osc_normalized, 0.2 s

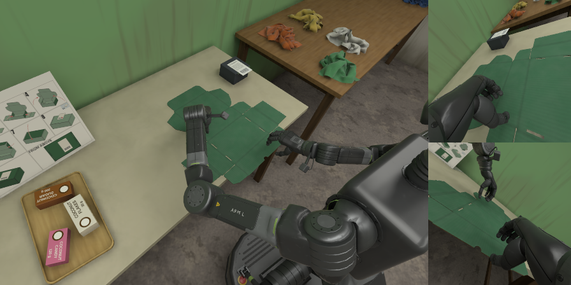R 387 -80 830, 41 9 -91, 88 20 42, 40, tips 15 19 125, 21 74 125, 4 74 125, -12 75 122, -28 77 109. L 625 94 831, -5 -18 -98, -79 60 -7, 39, tips 15 -18 124, 21 -73 126, 4 -73 125, -12 -73 122, -28 -72 109. Base. Camera 62 534 1644, 46 -40 -79, -55 -83 10

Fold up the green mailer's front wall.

[0.001, -0.002, -0.001, 0.000, 0.000, 0.000, 0.17, 0.000, 0.000, 0.000, 0.000, 0.000, 0.000, 0.000, 0.000, 0.000, 0.000, 0.000, 0.000, 0.000, 0.000, 0.000, -0.001, -0.002, 0.001, 0.000, 0.000, 0.000, 0.35, 0.000, -0.015, 0.000, 0.000, 0.020, 0.000, 0.000, 0.020, 0.000, 0.000, 0.020, 0.000, -0.001, 0.019, 0.000, 0.000, 0.000, 0.000]
